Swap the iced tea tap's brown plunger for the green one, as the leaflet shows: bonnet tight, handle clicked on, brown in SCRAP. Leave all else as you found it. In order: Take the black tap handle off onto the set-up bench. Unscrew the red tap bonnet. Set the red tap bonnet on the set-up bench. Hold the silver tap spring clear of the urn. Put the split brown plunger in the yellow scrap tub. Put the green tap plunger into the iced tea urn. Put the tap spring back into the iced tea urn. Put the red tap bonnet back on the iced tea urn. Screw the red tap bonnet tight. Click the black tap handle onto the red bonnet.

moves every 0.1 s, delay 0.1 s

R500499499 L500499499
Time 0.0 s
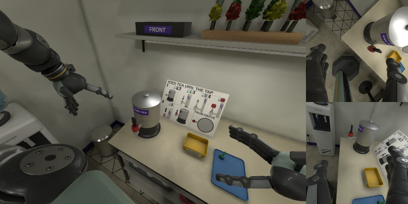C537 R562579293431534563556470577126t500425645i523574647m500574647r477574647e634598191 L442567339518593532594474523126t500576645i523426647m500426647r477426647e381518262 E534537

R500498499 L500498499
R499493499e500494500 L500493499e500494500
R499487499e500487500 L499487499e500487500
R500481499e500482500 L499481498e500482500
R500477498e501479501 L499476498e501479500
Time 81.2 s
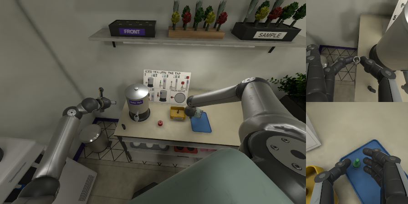C547 R594682393548570553581488442026t500478645i523521647m500521647r477521647e603571331 L428642383505568573600500494010t500514644i523413641m500486646r477413641e412618255 E475547

L499499498
hold
R500499499t500506501m500494499
hold
Rt500506501m500494499
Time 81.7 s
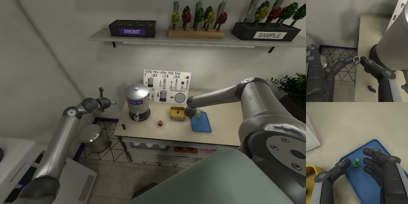C547 R594683393548570553581488442024t500478645i523521647m500520647r477521647e603571332 L428642383505568574600500494010t500514644i523413641m500486646r477413641e412618256 E475547

Rt500508500m500494499
Rt500508499m500494499
Rm500494499
Rm500494498
Rt500504499m500493498
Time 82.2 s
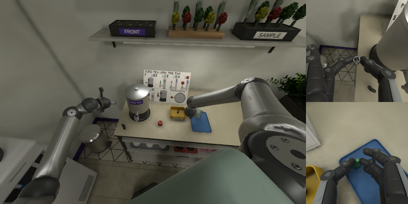C547 R594683393548570553581488442006t500488645i523521647m500512646r477521647e603571331 L428642383505568574600500494010t500514644i523413641m500486646r477413641e412618256 E475547

Rt500506498
Rt500508498
Rt500509497
Rt500510496
hold
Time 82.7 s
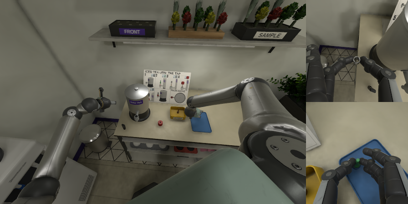C547 R594683393548570553581488442004t500490645i523521647m500511646r477521647e603571331 L428642383505568574600500494010t500514644i523413641m500486646r477413641e412618255 E475547

R500496499 Lt500495498m500510496
R500490499
R499483498
R498477498
R490473496499498500500
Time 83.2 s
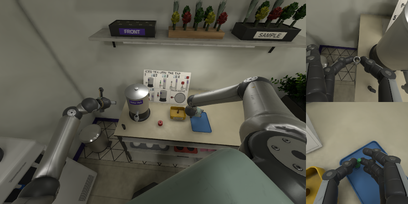C547 R594679393548570553581488442003t500492645i523521647m500513647r477521647e605569331 L428642383505568574600500494010t500515644i523413641m500487646r477413641e412618255 E475547

R477473492498495499500
R466476489497492499500
R457478487496490499500
R453480484497491499500
R452483483499492499500
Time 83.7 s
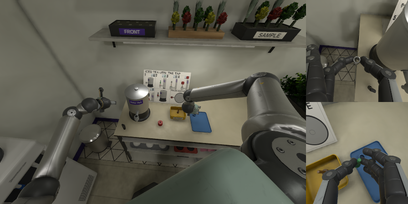C547 R581666389542572555587485452003t500492645i523521647m500513647r477521647e605565331 L428642383505568574600500494010t500515644i523413641m500487646r477413641e412618256 E475547

R451487483500493500500e465497520
R451489482500494501500e454488523
R450488482500494500500e446483524
R451488482500494500500e440479520
R451488482500495500500e437478516
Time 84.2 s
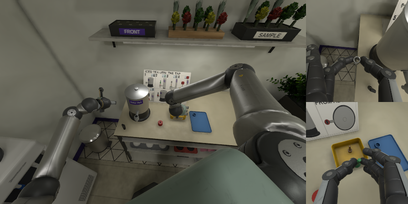C547 R551659379533573560593485466003t500492645i523521647m500513647r477521647e579558344 L428642383505568574600500494010t500515644i523413641m500487646r477413641e412618256 E475547

R451488482501494500500e437479510 Le500498501
R451489481501494501500e436479505
R451489481500494501500e435478499
R450488481500494500500e434477493
R451489481501494500500e435475487
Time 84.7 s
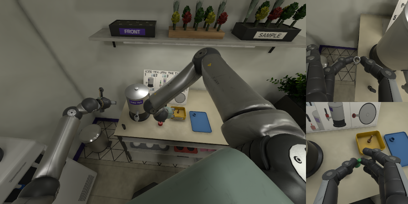C547 R527653370526572564596487476003t500492645i523521647m500513647r477521647e551548346 L428641383505568574600500494010t500515644i523413641m500487646r477413641e413618256 E475547

R450489482501494501500e437475481
R451489482500494500500e445478478
R452488482501494500500e451483476
R452489482501494501500e456485474
R451489482501493501500e460487473
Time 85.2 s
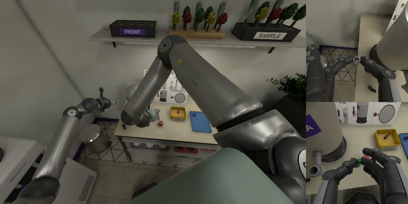C547 R501648361518571568598487487003t500492645i523521647m500513647r477521647e519536336 L428642383505568574600500494010t500515644i523413641m500487646r477413641e413618256 E475547

R452489482501493500500e467494476
R458490484501494500500e476498481
R468492487500496501500
R481495492500497501500
R492497497
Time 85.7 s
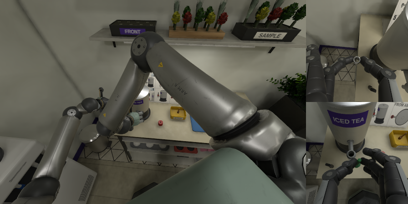C547 R477642353511570570599488497003t500492645i523521647m500513647r477521647e503532324 L428641383505568574600500494010t500515644i523413641m500487646r477413641e413618256 E475547

hold
hold
hold
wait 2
R503500500
hold
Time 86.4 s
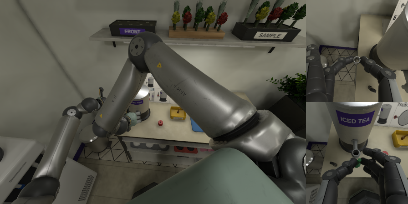C547 R474642352509570570599489499003t500492645i523521647m500513647r477521647e502532323 L428641383505568574600500494010t500515644i523413641m500487646r477413641e413618256 E475547

hold
hold
R501499509500500498500
R501500518500500497500
R501501522500500497500
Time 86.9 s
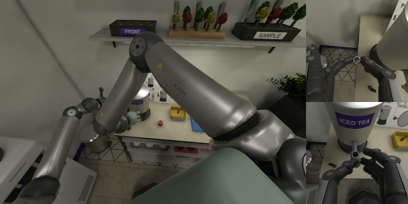C547 R475642355510570571599487499003t500492645i523521647m500513647r477521647e503532324 L428641383505568574600500494010t500515644i523413641m500487646r477413641e413618256 E475547

R500502520500500497500
R500504514
R501506506500500499500
R501504501
hold
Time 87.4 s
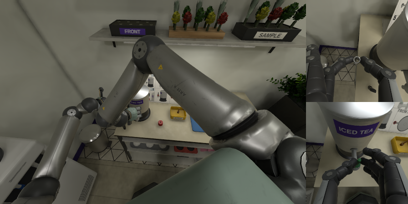C547 R475645363513570570598483499003t500492645i523521647m500513647r477521647e504534325 L428641383505568574600500494010t500515644i523413641m500487646r477413641e413618256 E475547

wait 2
R501500500
R501501500
R501503500
R500504500
R500504499
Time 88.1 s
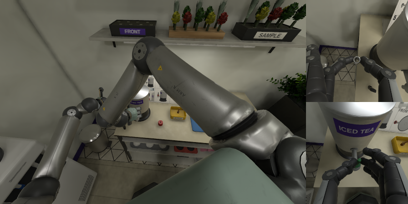C547 R475645363513570570599483499003t500492645i523521647m500513647r477521647e504535325 L428641383505568574600500494010t500515644i523413641m500487646r477413641e413618256 E475547

R501504499
R502504499
R501504499
R501504499e503510505
R501504499e505512507
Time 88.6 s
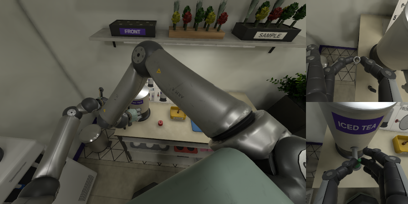C547 R474648363513570570598483499003t500492645i523521647m500513647r477521647e503538325 L428641383505568574600500494010t500515644i523413641m500487646r477413641e413618256 E475547

R501505500e503512505
R501505500
R502505499
R501504499
R501504499
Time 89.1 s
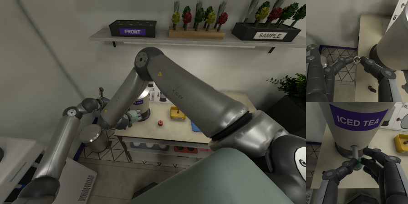C547 R474651363513570570598483499003t500492645i523521647m500513647r477521647e504542327 L428642383505568574600500494010t500515644i523413641m500487646r477413641e413618256 E475547

R501503499
hold
R501499499
hold
hold
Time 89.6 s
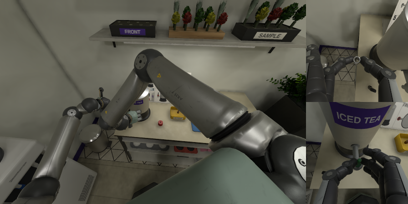C547 R474653363513570570598483499003t500492644i523521647m500513647r477521647e504543327 L428642383505568574600500494010t500515644i523413641m500487646r477413641e413618256 E475547

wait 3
Rt500498500m500494498
Rt500499500m500498499
Rm500501500
Ri500501500r500501500
Rt500500499i500502500m500501500r500502500
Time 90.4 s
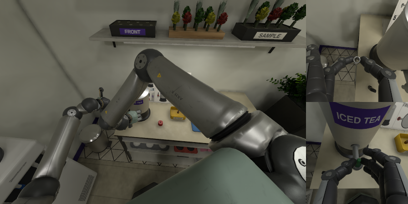C547 R474653363513570570599483499006t500490645i523521647m500514647r477521647e504543327 L428642383505568574600500494010t500515644i523413641m500487646r477413641e413618256 E475547

Rm500501500
Rt500497500i500504500m500504500r500504500
Rt500493500i500504500m500505500r500504500
Rt500490501i500503500m500503500r500503500
Ri500501500r500501500
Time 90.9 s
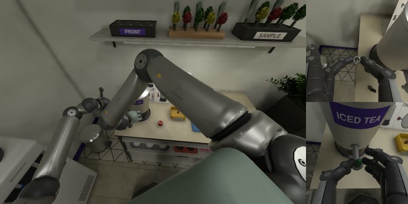C547 R474653363513570570599483499016t500485645i523526647m500519647r477526647e504543327 L428642383505568574600500494010t500515644i523413641m500487646r477413641e413618256 E475547

R501498498t500494500i500498500r500499500
R501493497t500497500i500497500r500497500
R501486495i500497500
R502478492i500497500r500497500
R505475490499502501500i500497500r500497500 L503499497
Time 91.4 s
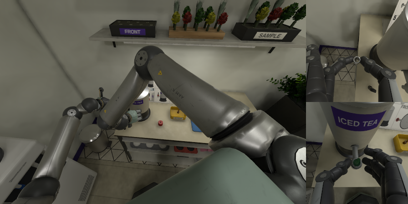C547 R475647361513570570599483499021t500480645i523523647m500519647r477523647e505539327 L428642383505568574600500494010t500515644i523413641m500487646r477413641e413618256 E475547

R514477492495511508500i500497500r500497500e519477508 L511499492
R523483495491520515500i500497500r500497500e531472513 L521499486500499500500
R530495499489526519500e541480519 L533499479500498500500
R534508503489528520500e552499527 L541499474500498500500
R535521508488530520500e561517531 L544500472500498500500
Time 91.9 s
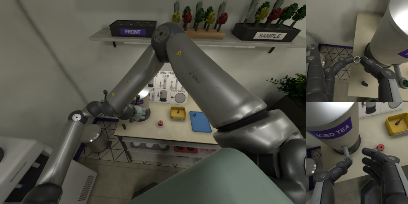C547 R485642359515582556595503469021t500480645i523519647m500519647r477520647e517529332 L439642376504568574600500495010t500515644i523413641m500487646r477413641e415622252 E475547

R535530512488531520500e565528529 L544501472500498500500t500493498m500513495
R534534513489532519500e568538524 L542500472500498501500t500491497m500515493
R534534513489532517500e567541516 L542500471500498500500t500493498m500513495
R535535513488533514500 L542500471500498500500t500494498i500499499m500510496
R534535512487534513500 L540500472
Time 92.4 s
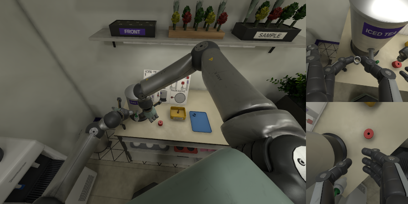C547 R503659365509596528556518419021t500480645i523519647m500519647r477519647e551543346 L462642360501568574600500499010t500515645i523413641m500487645r477413641e418627245 E475547

R533535512487534512500 L532499477501499500500
R532533512487532509500 L522500484
R526526510489526506500 L511499492500499500500
R517518506492519504500
R508509502496510502500
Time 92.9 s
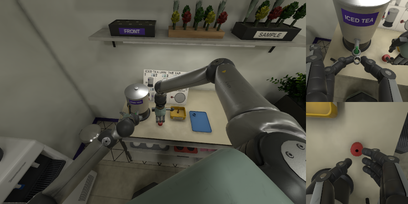C547 R518676371501600502501502400021t500480645i523519647m500519647r477519647e571558345 L474642352498567574600500502010t500515645i523416643m500487645r477413641e415625246 E475547

L499500498
hold
hold
hold
L500499499
R499499499
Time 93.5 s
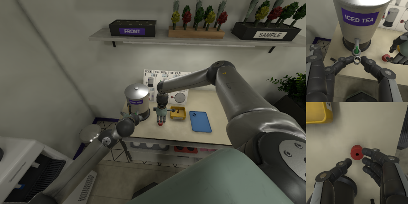C547 R520677372500600500495500400021t500480645i523519647m500519647r477519647e573561345 L474642352499567574600500501010t500515645i523416643m500487645r477413641e415625247 E475547

R498499498
hold
hold
L500499500
Rt500496500i500504500m500504500r500503500 L499500508
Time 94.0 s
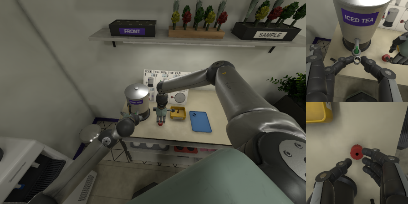C547 R519677372500600500496500400021t500480645i523519647m500519647r477519647e573561345 L474642352499567574600500501010t500515645i523416643m500487645r477413641e415625247 E475547

Rt500492500i500507500m500507500r500507500 L499501517500500501500
Rt500490500i500510500m500510500r500510500 L499501521
Rt500489500i500510500m500510500r500510500 L499501520501500502500
L499502514
L499503508e501494507
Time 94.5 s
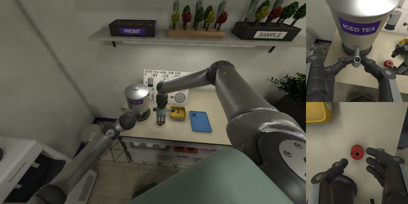C547 R519677372500600500496500400042t500470645i523529647m500529647r477529647e572561345 L474643362497567574600503501010t500515645i523416643m500487645r477413641e418623252 E475547

Rt500498500 L499503502500500500500e501496503
hold
Lm500509497
hold
hold
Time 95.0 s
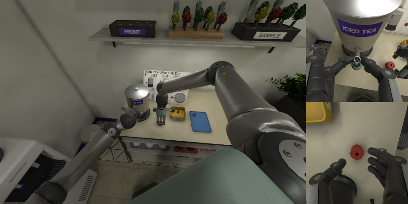C547 R519678372500600500496500400047t500467645i523532647m500532647r477532647e572561345 L474645364497567574600503501010t500515645i523416643m500487646r477413641e418622254 E475547

L499500499
L499501499
L500503499
L500505499
L499507499
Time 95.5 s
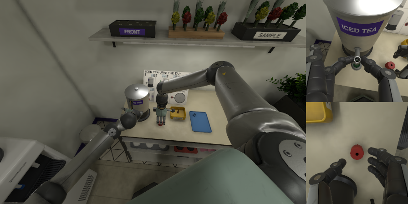C547 R519678372500600500496500400047t500467645i523532647m500532647r477532647e572561345 L474646364497567574600503501010t500515645i523416643m500487646r477413641e418622254 E475547

L499508499
L500510498
L500511498
L500512499
L500511499
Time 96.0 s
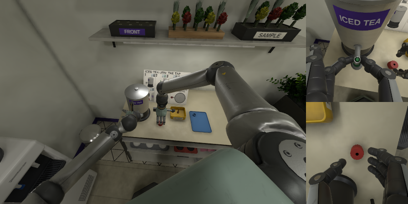C547 R519678372500600500496500400047t500467645i523532647m500532647r477532647e572561345 L474652364497567574600503501010t500515645i523416643m500487646r477413641e416621254 E475547

L500510498
L500507498
hold
L499500499
hold
hold
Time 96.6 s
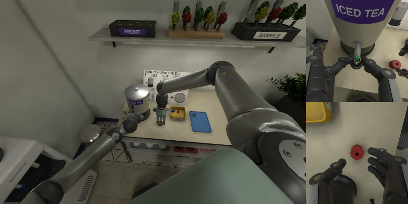C547 R519678372500600500496500400047t500467645i523532647m500532647r477532647e572561345 L474656364497567574600503501010t500515645i523416643m500487646r477413641e416621254 E475547

Lt500495498i500496498m500507498
Lt500498499i500499499m500502499
Lt500501500i500501500m500499500r500499500
Li500501501
Lt500501500i500503502
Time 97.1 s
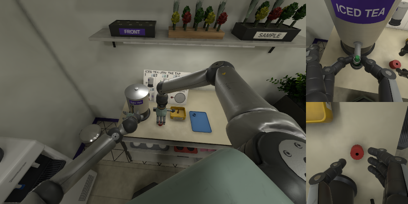C547 R519678372500600500496500400047t500467645i523532647m500532647r477532647e572561345 L474656364497567574600503501013t500516645i523416643m500485646r477413641e416621253 E475547

Lt500501500m500499500
Lt500504500i500497498m500497500r500498499
Lt500508500i500490494m500493500r500493496
Lt500507500r500490493
Lt500504500i500490493r500494495
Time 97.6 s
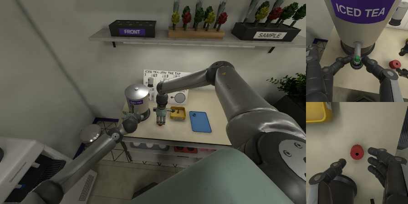C547 R519678372500600500496500400047t500467645i523532647m500532647r477532647e572561345 L474656364497567574600503501022t500521645i523412640m500481646r477408638e416621253 E475547

Li500492494r500496497
Li500492494r500496497
R499501499 L500498498i500493494r500495496
R499514499 L500495493i500495495
R499527498 L499492487r500496496
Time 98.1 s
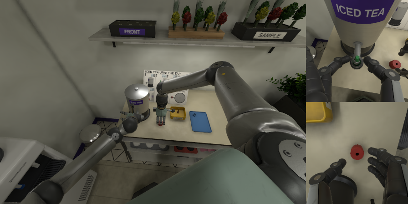C547 R519679372500600500495500400047t500467645i523532647m500532647r477532647e572561345 L474655364497567574600503501027t500523645i523401632m500478646r477402633e416621253 E475547

R499528497 L498488480i500496496r500496496
R499522498 L494488475500502500500i500498498e495509479
R500512499 L481501475502507499500r500498498e483509466
L468517479504512499500e469501459
L461527488504514498500i500498498e467494464
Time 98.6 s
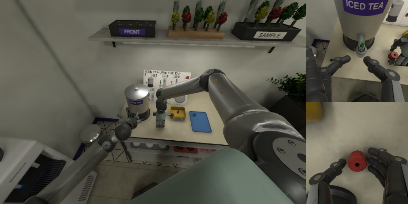C547 R519691372500600500495500400047t500467645i523532647m500532647r477532647e568569344 L468654353502566575600503495027t500523645i523403634m500478646r477402633e410624243 E475547

L460532497503513498500r500497498e473492474
L460536503502512498500e479491483
L462535504502511498500r500496497e483490489
L468529503502509498500r500496496e487491495
L477519501502507499500e493494499
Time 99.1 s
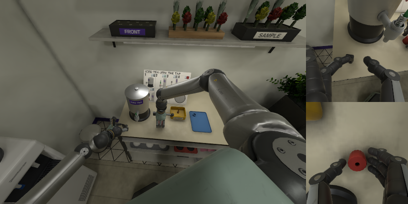C547 R519691372500600500496500400047t500467645i523532647m500532647r477532647e568569344 L448671352522562576596500472027t500523645i523404635m500478646r477400631e397620230 E475547

L488509500501504499500r500497497
L496503499r500497498
L500500499
Lr500497497
hold
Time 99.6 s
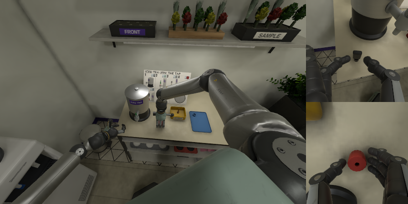C547 R519691372500600500496500400047t500467645i523532647m500532647r477532647e568569345 L443675353526560575595500467027t500523645i523404635m500478646r477399630e395618229 E475547

Lr500499499
Rt500504500i500496500m500496500r500496500
Rt500507500i500493500m500492500r500493500
Rt500510500i500490500m500489500r500490500
Rt500502500i500499500m500499500r500499500
Rt500505498i500498499m500498499r500498499
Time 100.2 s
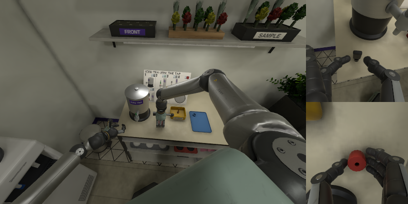C547 R519691372500600500496500400036t500472645i523526647m500525647r477526647e568569345 L443675353526561575595500467027t500523645i523404635m500478646r477397629e395618229 E475547

Rt500509497i500497499m500495498r500497499
Rt500513496i500494498m500492497r500494498
Rt500511497m500492498
Ri500496499m500489497r500496499
Ri500497500m500487497r500497500
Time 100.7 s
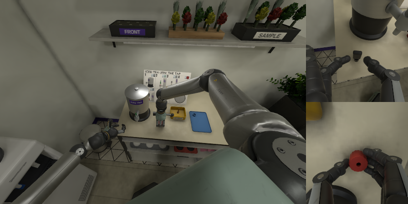C547 R519691372500600500496500400033t500477644i523521645m500528647r477520645e568569345 L443675353526561575595500467027t500523645i523404635m500478646r477397629e395618229 E475547

Rm500486497
Rt500509498i500497500m500485497
Rr500499500
R500495499 Lt500504500m500496500
R500489499 Lt500506500m500494500
R496479498500501500500t500511497m500485496r500499500
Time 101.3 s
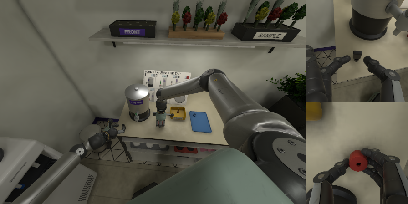C547 R519690372500600500496500400033t500477644i523518645m500527647r477517645e569569345 L443675353526561575595500467028t500524645i523404635m500478646r477397629e395618229 E475547

R490470496500503500500
R482465494500505500500
R474463493500508500500e489483503
R469463492500510500500e482483504
R468463491500510500500e481483503
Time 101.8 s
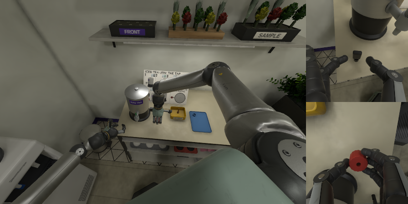C547 R511674370500600500488500401032t500477644i523518645m500527647r477517645e568561346 L443675353526561575595500467039t500529645i523404635m500472646r477397629e395618229 E475547

R468463491500510500500
R468463491500510500500
R467462491500510500500
R468463491500510500500
R468463491500510500500e471476498
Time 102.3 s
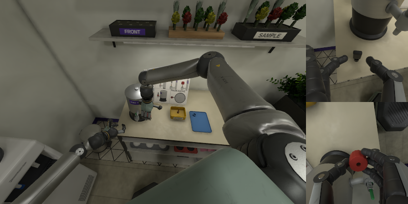C547 R494654365500600500469500405032t500477644i523518645m500527647r477517645e559552347 L443675353526561575595500468039t500529645i523404635m500472646r477397629e395618229 E475547

R468463491500510500500e466466495
R470464492500510500500e470471494
R472468493500510500500e472478493
R478475499500508500500e476482493
R487483509e479485493
